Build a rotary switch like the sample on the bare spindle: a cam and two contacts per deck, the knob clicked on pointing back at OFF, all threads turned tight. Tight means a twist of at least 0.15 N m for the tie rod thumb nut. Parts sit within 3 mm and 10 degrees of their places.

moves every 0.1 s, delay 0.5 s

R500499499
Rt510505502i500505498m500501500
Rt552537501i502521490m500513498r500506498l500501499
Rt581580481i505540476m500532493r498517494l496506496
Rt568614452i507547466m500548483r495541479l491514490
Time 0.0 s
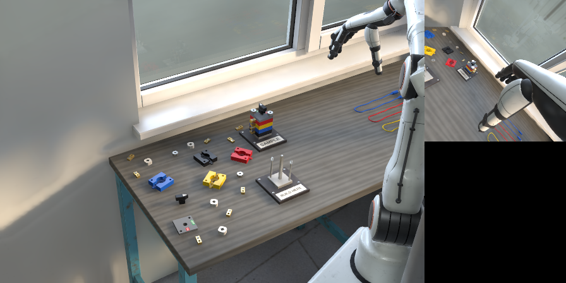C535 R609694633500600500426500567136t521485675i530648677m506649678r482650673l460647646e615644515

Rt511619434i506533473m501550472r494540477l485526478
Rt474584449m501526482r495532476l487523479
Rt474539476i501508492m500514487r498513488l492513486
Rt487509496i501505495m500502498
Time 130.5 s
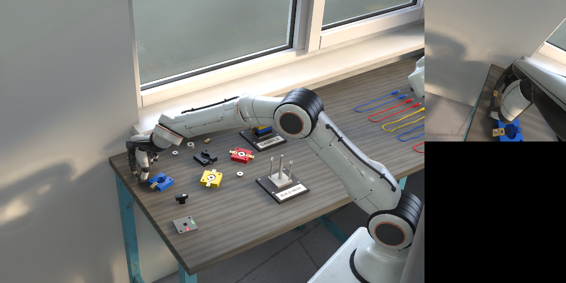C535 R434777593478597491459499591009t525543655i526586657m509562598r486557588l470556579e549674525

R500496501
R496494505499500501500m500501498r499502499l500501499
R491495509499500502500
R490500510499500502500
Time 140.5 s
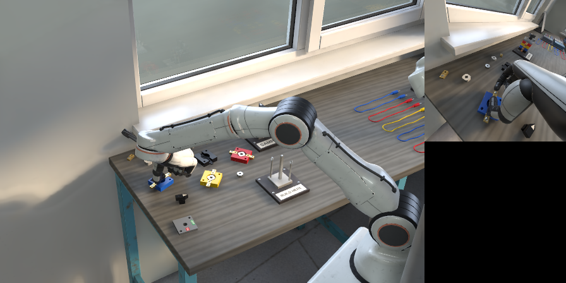C535 R460775589479596518565500576010t525543655i526585657m509564589r486560580l469559572e544675516

Rt500499500i500501500
Rt500498500i500502500
Rt500497500i500502500
Rt500497500i500503500
Rt500495501i500504500
Rt500496500
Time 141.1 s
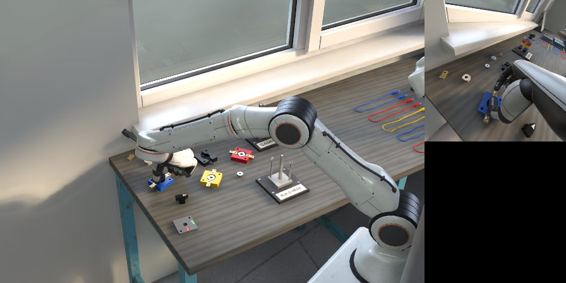C535 R459775589479596518565500576011t525543655i526586657m509564589r486560580l469559572e544675516

hold
Rt500501500i499502500m500498507r500497504l501498505
Rt500503500i499502499m500499508r500497509l500498505
Ri499501499m500500508l501497505
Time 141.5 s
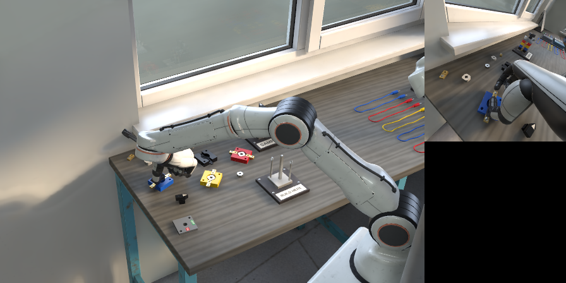C535 R460775589479596518565500576014t525541655i526588657m509564589r486560580l469559572e544675516

Rm500500508r500500503l501499506
Rm500499507r500500503l501499506
Rm500499505r500500503l500500505
R501498500
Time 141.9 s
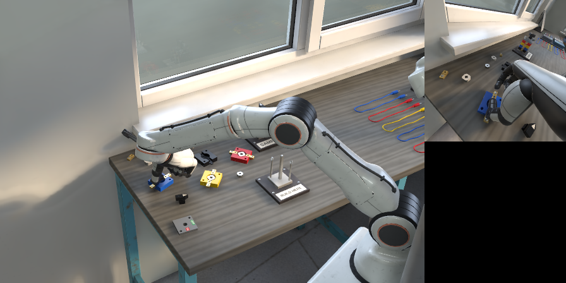C535 R460775589479596518565500576019t525537655i525591657m509564591r486559581l469558574e544675516

R501493500m500500502r500500503
R501487500r500500503
R501484500
R502486500
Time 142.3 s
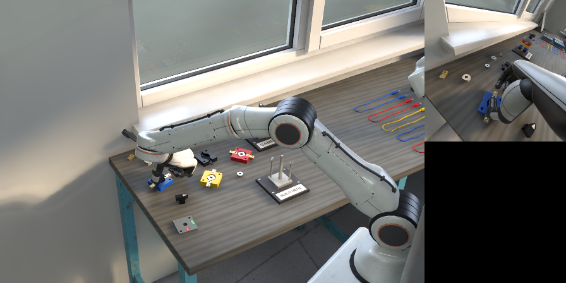C535 R460775589479596518565500576016t525540655i524593656m509562602r486557589l470556582e544675516

R502492500
R501496500
hold
hold
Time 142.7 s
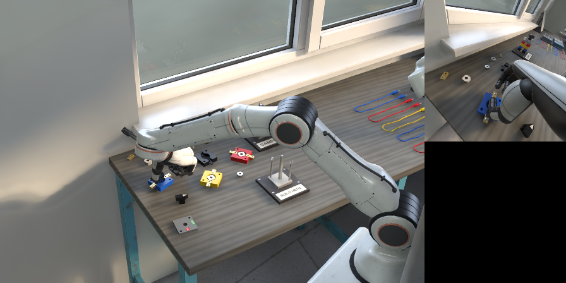C535 R459773589479596518565500576016t525540655i524593656m509562605r486557593l469556584e545674516

B500501499
B499505490
B497513474
B496521458
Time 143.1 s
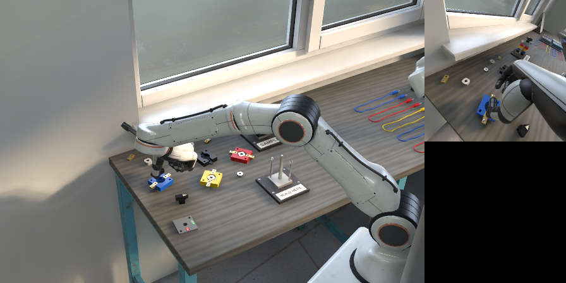C535 R460769589479596518565500576016t525540655i524593656m509562605r486557594l469556584e546673516

B496528446
B495532438
B495533436
R501499500 B495530442
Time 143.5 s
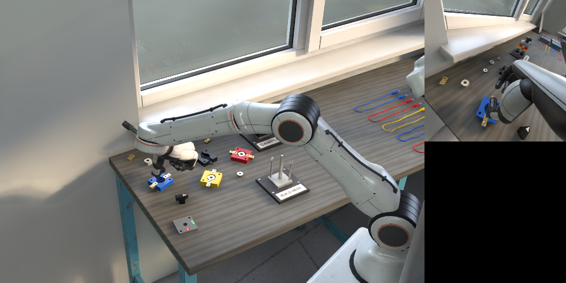C535 R461769591480596519567500574016t525540655i524593656m509562605r486557594l469556584e546673516

B496524453
B498515469
B499507486
B500509497
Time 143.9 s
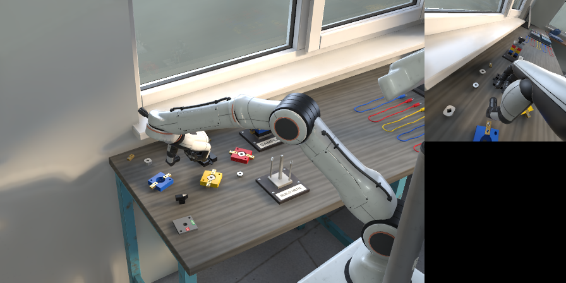C535 R474769606483596522578500562016t525540655i524593656m509562605r486557594l470556584e545673517

B500521500
B500537500
B500548501
B500555501
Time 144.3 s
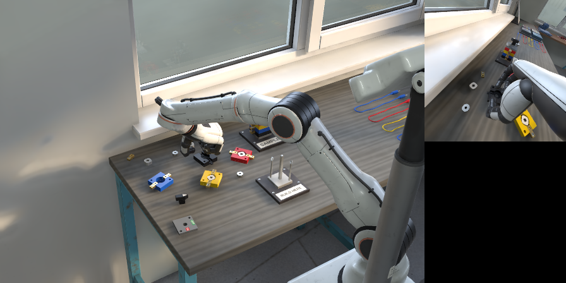C535 R486769616486596523585500552016t525540655i524593656m509562605r486557594l470556584e545673519

B500557500
B500554500
B500546500
B500534500
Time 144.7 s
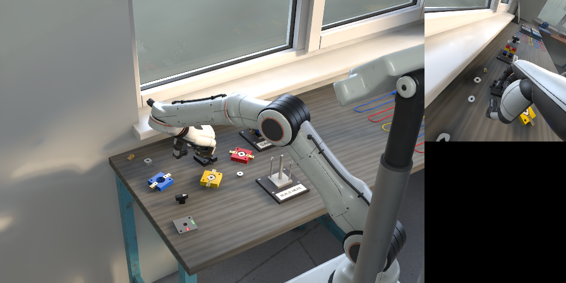C535 R476769610485596523585500552016t525540655i524593656m509562605r486557594l470556584e538673515

B500520500
hold
hold
hold
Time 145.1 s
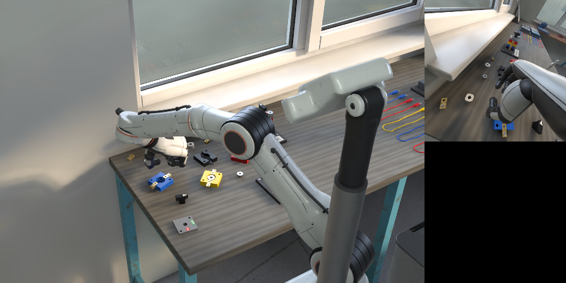C535 R455769598486596524585500552016t525540655i524593656m509562605r486557594l470556584e517673503

hold
hold
hold
hold
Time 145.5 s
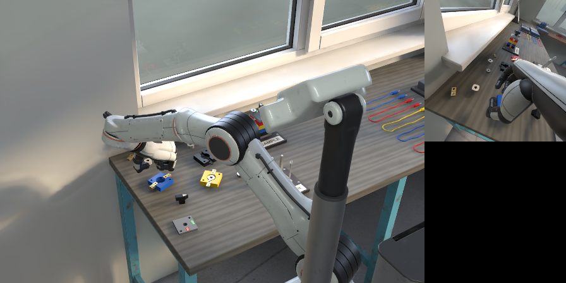C535 R449769594486596524585499552016t525540655i524593656m509562605r486557594l470556584e508673498

R497499508500498499500
R493500518500496498500
R491503526499495498500
R489504528499494498500
R492503520500495498500
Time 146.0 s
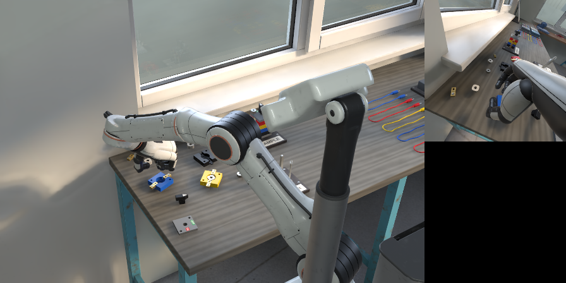C535 R449769594486596524585500552016t525540655i524593656m509562605r486557594l470556584e509673498

R496502511
hold
hold
hold
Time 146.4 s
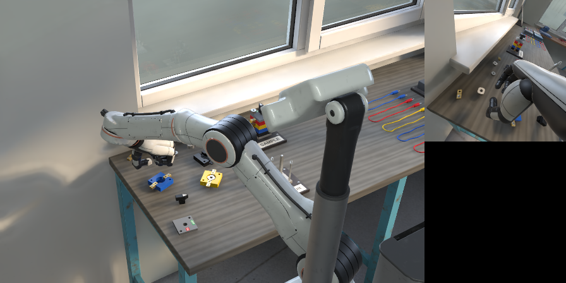C535 R446770601487597522583498556016t525540655i524593656m509562605r486557594l470556584e506679502

hold
hold
hold
hold
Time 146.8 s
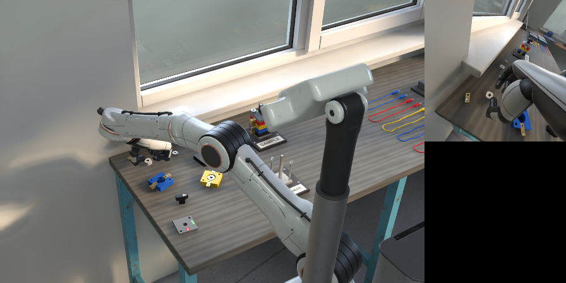C535 R444771607489597521580496560016t525540655i524593656m509562605r486557594l470556584e504684505

R499501503500499500500
R498504505
R497508506500499500500
R497510506500498501500
R498508504
R500505501
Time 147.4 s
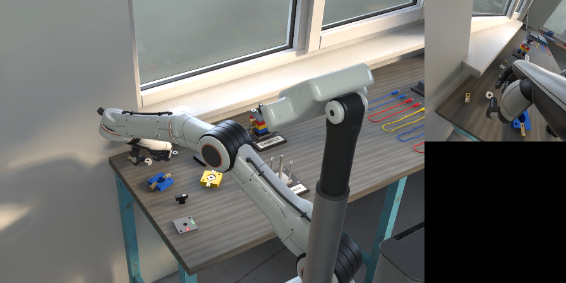C535 R444771607488597522580496560016t525540655i524593656m509562605r486557594l470556584e504684505

hold
hold
hold
R501499500
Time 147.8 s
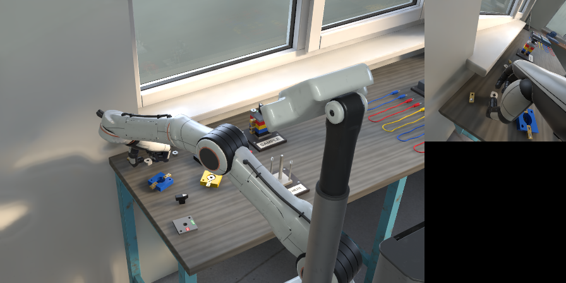C535 R442775610487597521579497562016t525540655i524593656m509562605r486557594l470556584e503688507

hold
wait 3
Rt500505500i501495500
hold
Ri500495500
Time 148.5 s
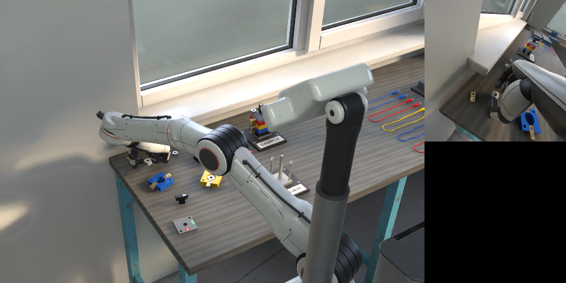C535 R442776610487597521579497562016t525540655i524593656m509562605r486557594l470556584e503688507

Rt499502500i500495500
Ri500495500
Rt500502500i501495500
Rt500503500i500495500
Rt500500499i500499499
Rt501503498i501496498m500500498r500500498l501500499
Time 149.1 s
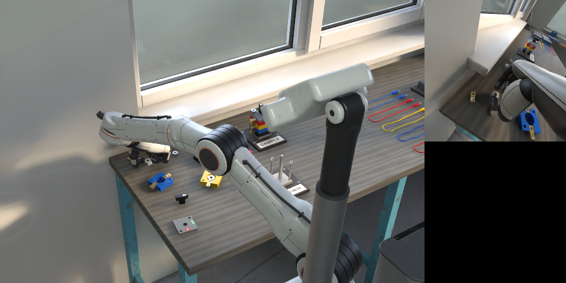C535 R442776610487597521579497562009t525545655i525588657m509562605r486557594l470556584e503688507

Rt501507497i501493496m500499495r500500496l501500496
Rt501509496i501492496r500500496
Rm500500495r500500496l501501496
Rt501510496i502490496m500500495r500500496l501501496
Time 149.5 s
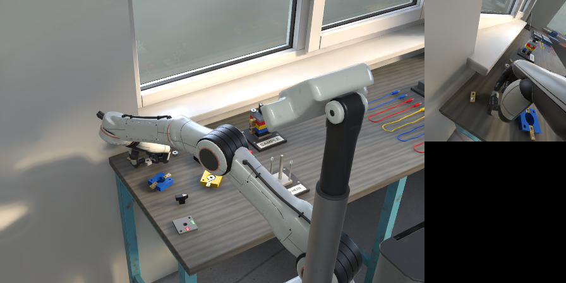C535 R442776610487597521579497562006t524546656i525584658m509562605r486557594l470556584e503688507

Rr500500496
Rm500500496r500501496l500501497
Rm500500496r499501496l500501497
hold
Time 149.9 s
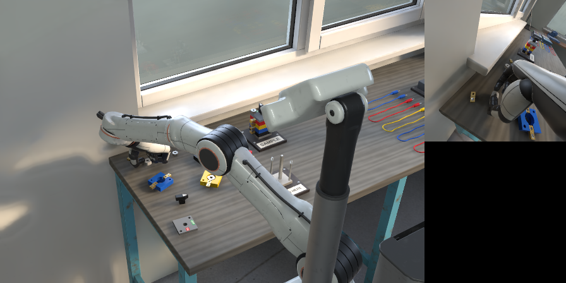C535 R442776610487597521579497562005t525546655i525584657m509561600r486557590l470556581e503688507

Rm500501496r499501497l500501497
hold
R501497499500499500500
R502493498m500502498r500502498l500501499
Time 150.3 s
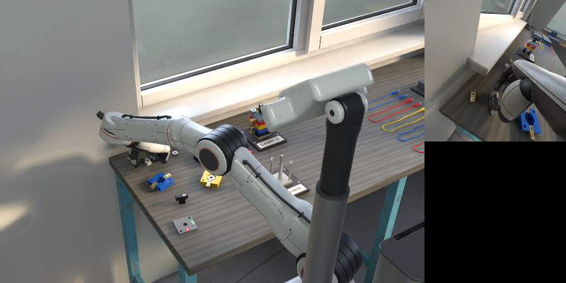C535 R442776610487597521579497562005t525546655i526583657m509561595r486557585l470557576e503688507

R505487494500494500500
R508482487500486500500
R512479481501480500500r500502499
R514480476501476501500
